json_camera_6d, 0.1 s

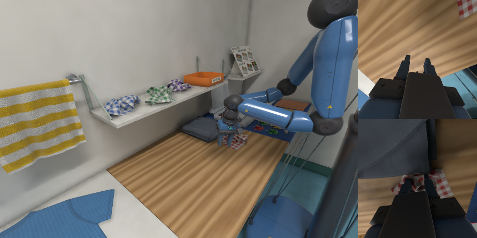R 333 95 1176, 3 90 44, 70 -34 63, 35. L 228 120 847, -6 86 51, 100 3 7, 38. Base. Camera 1408, -6 -91 -41
{"right": {"position": [0.333, 0.095, 1.176], "rotation": [-0.717, -0.287, 0.635, 0.696, -0.337, 0.634], "gripper": 0.035}, "left": {"position": [0.228, 0.120, 0.847], "rotation": [-0.049, -0.512, 0.857, 0.997, 0.030, 0.075], "gripper": 0.038}, "base": [0.000, 0.000, 0.000]}

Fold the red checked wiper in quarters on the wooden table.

{"right": {"position": [0.332, 0.088, 1.173], "rotation": [-0.718, -0.288, 0.634, 0.696, -0.336, 0.635], "gripper": 0.035}, "left": {"position": [0.228, 0.120, 0.847], "rotation": [-0.049, -0.513, 0.857, 0.997, 0.030, 0.075], "gripper": 0.038}, "base": [0.000, 0.000, 0.000]}
